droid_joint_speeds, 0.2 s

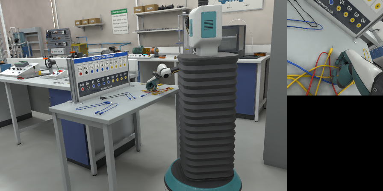R joints -22 28 99 -2 -48 58, 325 -428 775, 4 6 -100, 79 -61 0, 8, tips 17 31 106, 18 63 108, 6 43 75, -10 40 66, -21 39 60. Torso joints 432. Base. Camera 424 1598 1256, -1 -97 -25, -100 3 -6

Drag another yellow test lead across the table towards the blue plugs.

[-0.01, 0.03, 0.01, 0.02, 0.00, 0.01, 1.00, 0.001, 0.013, -0.001, 0.000, -0.013, -0.001, 0.000, 0.000, 0.000, 0.000, 0.000, 0.000, 0.000, 0.000, 0.000, 0.000, 0.000, 0.000, 0.00]
